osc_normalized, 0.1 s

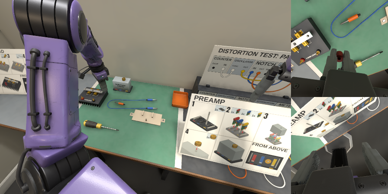R 477 -104 385, 0 0 -100, 0 -100 0, 94. L 402 543 157, 0 -1 -100, -30 -96 1, 15. Base. Head 36 46. Camera 116 48 622, 56 41 -72, 59 -81 0

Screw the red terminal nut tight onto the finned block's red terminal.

[-0.001, -0.003, -0.001, 0.000, 0.000, 0.000, -1.00, 0.003, 0.000, 0.003, 0.000, 0.000, 0.000, 1.00, 0.002, 0.000, 0.051, 0.000, 0.000]
